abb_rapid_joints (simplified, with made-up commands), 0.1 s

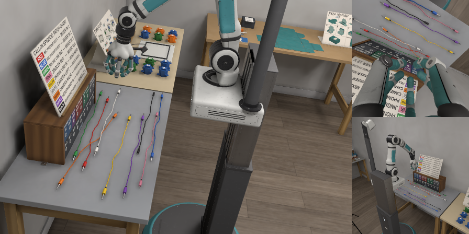R joints -6 5 125 -4 43 -53, 493 32 390, 12 -4 -99, 48 88 2, 34, tips 0 -27 145, 22 -7 145, 14 19 145, -14 19 145, -22 -7 145. Torso joints 908. Camera 221 1493 1169, 0 -84 -55, -99 -8 13
MoveAbsJ [-5.6,5.3,125.2,-4.0,42.9,-52.9], v10, fine, tool0;
g_MoveTo 33.6;
Set_thumb [0.0,-27.0,145.5];
Set_index [22.3,-7.1,145.3];
Set_middle [14.1,19.1,145.2];
Set_ring [-14.2,19.1,145.2];
Set_little [-22.3,-7.1,145.3];
Set_torso [907.7];

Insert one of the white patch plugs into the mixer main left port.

MoveAbsJ [-4.9,7.6,126.1,-5.6,36.8,-41.6], v150, fine, tool0;
g_MoveTo 38.7;
Set_thumb [0.0,-28.0,146.9];
Set_index [26.1,-8.1,146.5];
Set_middle [15.8,22.2,147.0];
Set_ring [-15.8,22.2,147.0];
Set_little [-26.1,-8.1,146.5];
